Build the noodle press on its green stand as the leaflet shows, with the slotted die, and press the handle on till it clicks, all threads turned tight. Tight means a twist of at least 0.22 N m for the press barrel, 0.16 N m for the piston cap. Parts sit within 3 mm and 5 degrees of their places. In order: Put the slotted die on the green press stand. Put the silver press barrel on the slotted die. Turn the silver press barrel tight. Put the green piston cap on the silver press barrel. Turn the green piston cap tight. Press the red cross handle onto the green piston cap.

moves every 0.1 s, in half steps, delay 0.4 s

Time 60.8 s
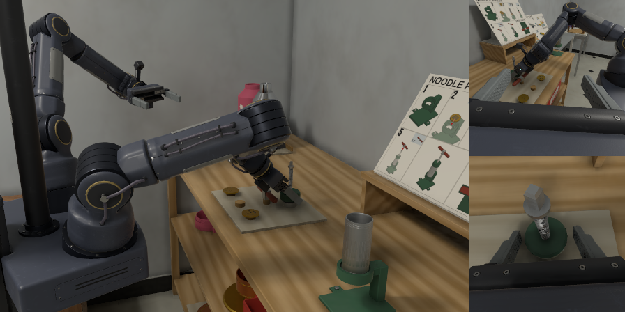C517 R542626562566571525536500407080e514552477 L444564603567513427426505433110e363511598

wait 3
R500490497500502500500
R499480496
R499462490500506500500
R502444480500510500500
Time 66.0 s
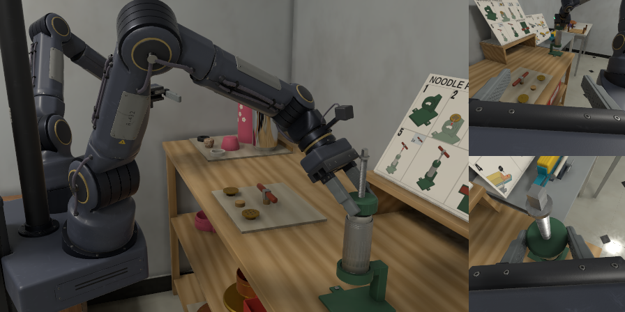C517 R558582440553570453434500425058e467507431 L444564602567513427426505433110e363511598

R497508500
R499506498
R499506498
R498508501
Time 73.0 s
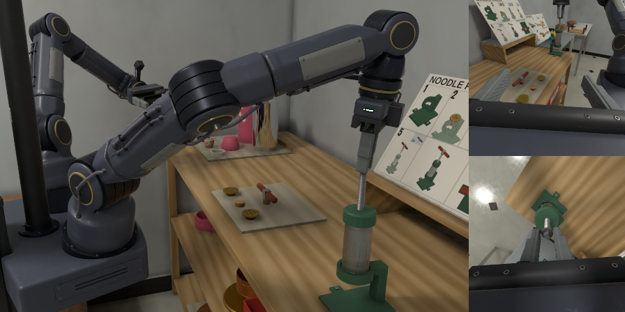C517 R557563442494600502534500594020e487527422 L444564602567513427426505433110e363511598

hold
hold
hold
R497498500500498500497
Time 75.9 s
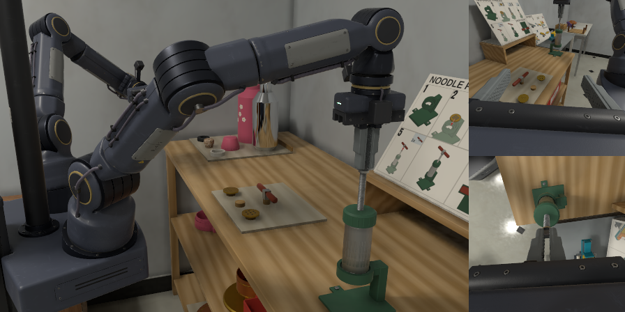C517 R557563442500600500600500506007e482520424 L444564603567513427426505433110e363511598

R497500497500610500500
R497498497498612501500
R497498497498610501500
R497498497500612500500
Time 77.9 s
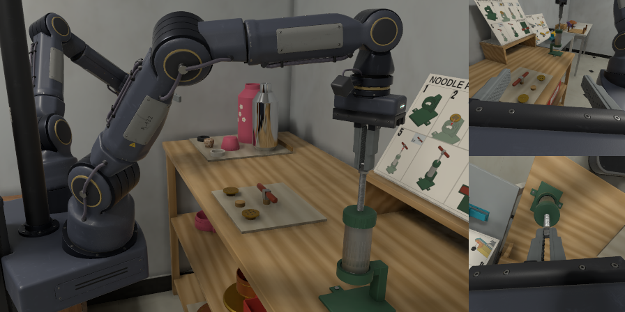C517 R557563442500600500439500579007e478511436 L444564603567513427426505433110e363511598

hold
R497500500500500500500
hold
hold
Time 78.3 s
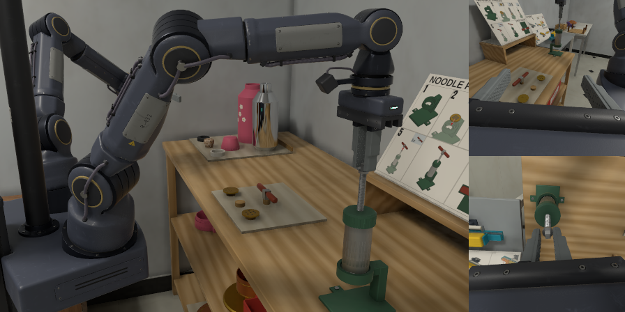C517 R557563441500600500455500590018e478510437 L444564602567513427426505433110e363510598

hold
R498498501500452500500
R500498503498404501500
R498500501498386501500
R499500498500388500500
R499498498500386500500e503510485
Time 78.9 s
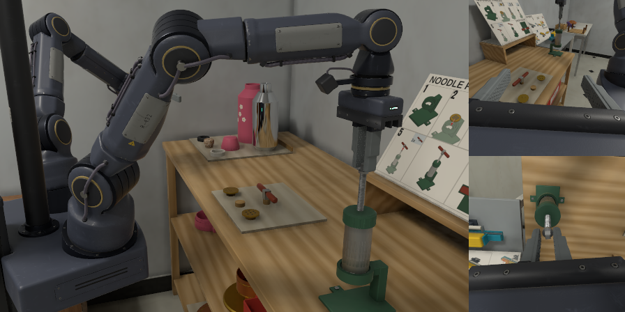C517 R557563442500600500444500583018e478511436 L444564602567513427426505433110e363511598

R497498500500388500500
R497498500500386500500
R497498500500388500500
R499498498500386500500
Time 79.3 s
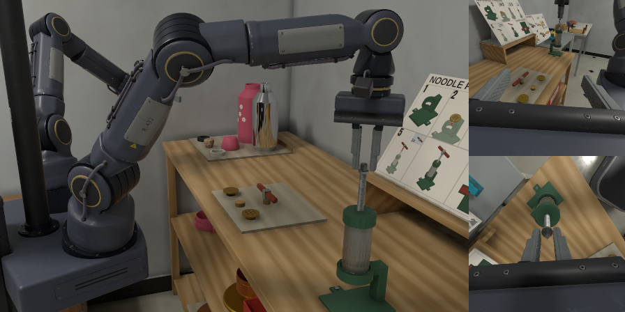C517 R557563442500600500401500512018e479512434 L444564602567513427426505433110e363511598

R499498498500386500500
R499500498500388500500
R497500500500388500500
R497498500500388500500
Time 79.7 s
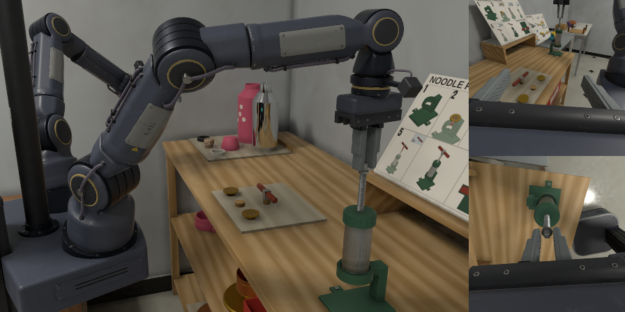C517 R557563442500600500427500432018e480514432 L444564602567513427426505433110e363511598

R497498500502388499500e504514483
R497498500502386499500
R499500498500388500500
R498498501500386500500
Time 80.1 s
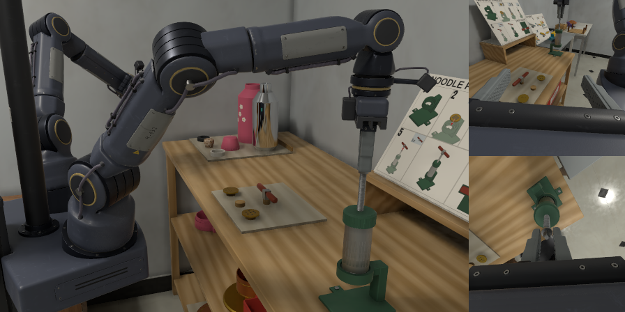C517 R557563442500600500502500400018e480515430 L444564602567513427426505433110e363511598

R498498501500386500500
R497498500500386500500
R499500498500386500500
R499498498500386500500
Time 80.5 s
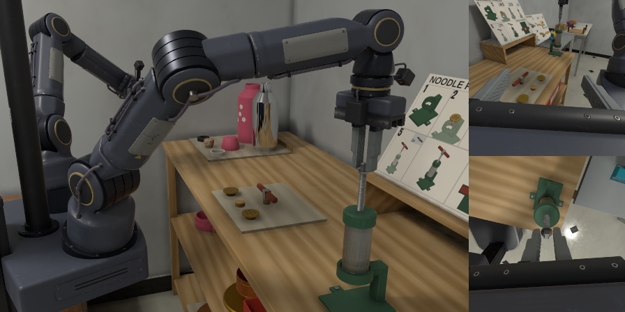C517 R557563442500600500577500436018e481518426 L444564602567513427426505433110e363511598

R497498500500394500482
R497498500500434500500
hold
R497498500
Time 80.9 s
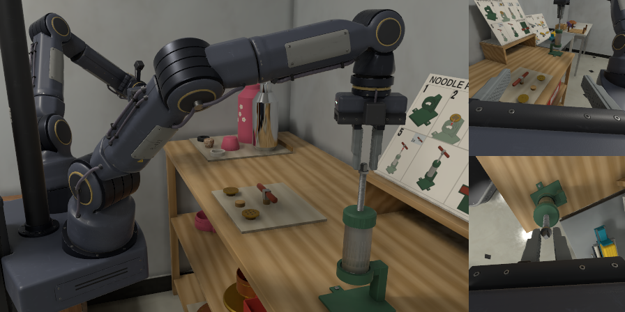C517 R557563442500600500599500517018e483521424 L444564602567513427426505433110e363511598

hold
hold
hold
hold
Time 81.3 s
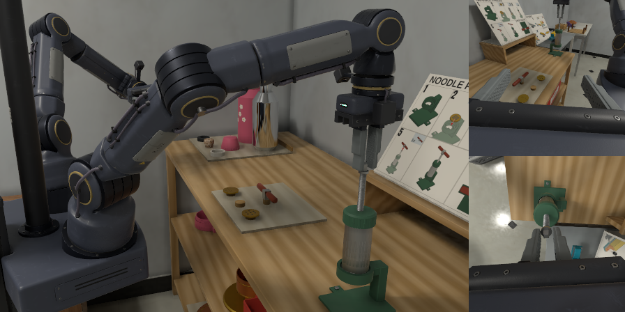C517 R557563442499600500589501545008e483522423 L444564602567513427426505433110e363511598

R498500501500546497500
R500500500500594497500
R499500498500614497500
R499500498500614500500
R500500500500612500500
R500500500499614498500
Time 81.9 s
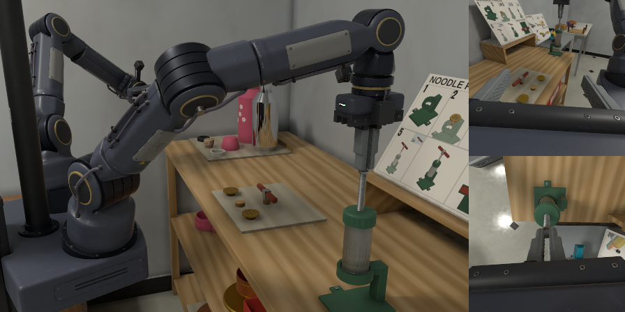C517 R557563442500600500598500522007e482521424 L444564602567513427426505433110e363511598

R500500500499614498500
R499500498499616498500
R499500498500614497500
R499500498500612500500
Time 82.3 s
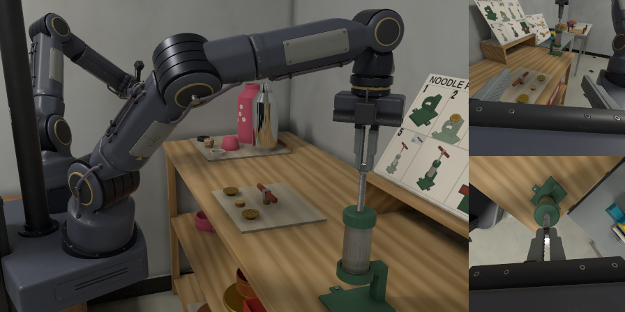C517 R557563442500600500581500441007e481518427 L444564602567513427426505433110e363511598

R499500498500616500500e501496507
R499500498499612498500
R499500498499612498500
R499500498500616500500
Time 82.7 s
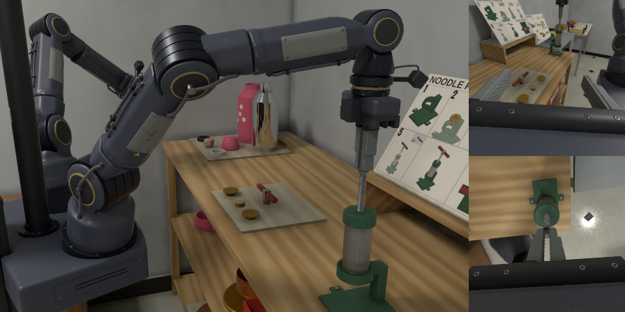C517 R557563442500600500508500400007e480515430 L444564603567513427426505433110e363511598

R499500498500616500500
R499500498500616500500
R499500498500616500500
R499500498500614500500
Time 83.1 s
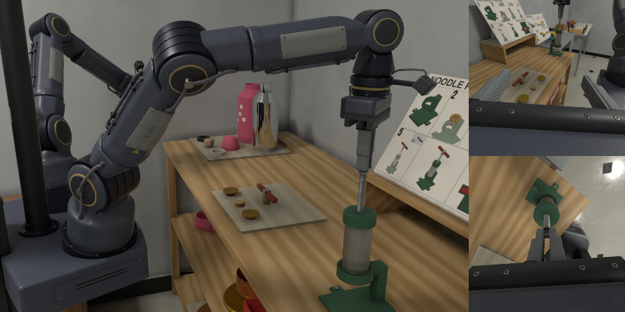C517 R557564442499600500431499428007e480514432 L444564603567513427426505433110e363511598

R499500498500612500500
R499500498500614500500
R499500498500614500500
R497500500500606500511
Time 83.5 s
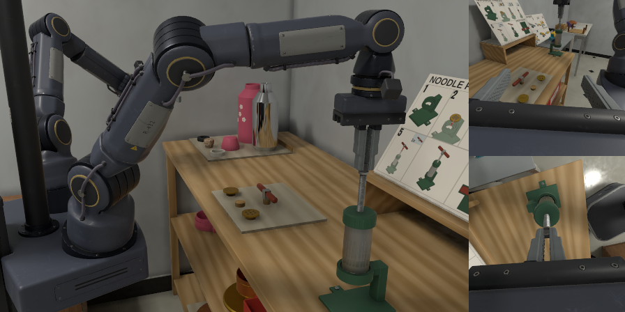C517 R557564442499600500400499506007e479512434 L444564603567513427426505433110e363511598

R497500500500566500500
R497500500500524500500
hold
R499500498500500500500
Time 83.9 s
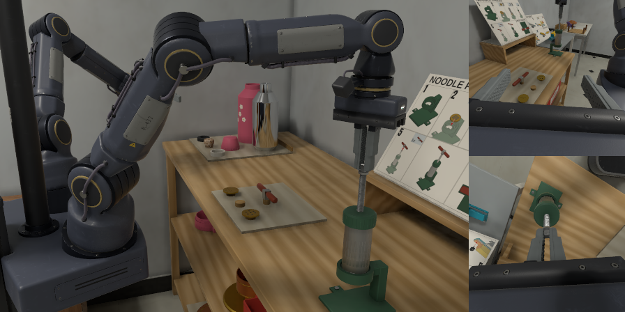C517 R557564442500600501438499579007e479511437 L444564602567513427426505433110e363511598

R499498498
hold
hold
R497498500500452500500e502506490
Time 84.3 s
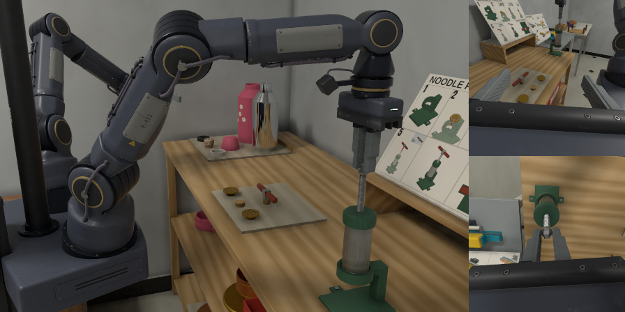C517 R557564442500600501456499590018e479511437 L444564602567513427426505433110e363511598

R497496500499404498500
R497498497499390498500
R497498500500386500500
R497500500498386501500
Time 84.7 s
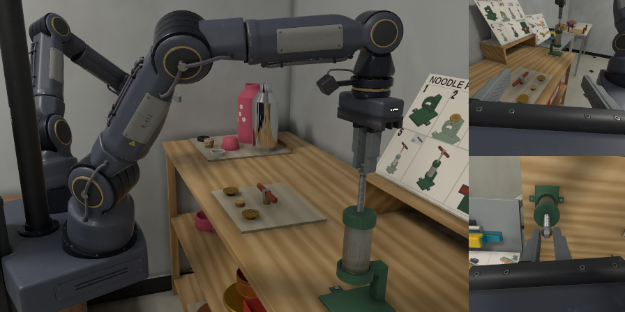C517 R557564442500600501443499582018e479511436 L444564602567513427426505433110e363511598

R497498500500386500500
R499498498500386500500
R499498498500388500500
R497500500500384500500
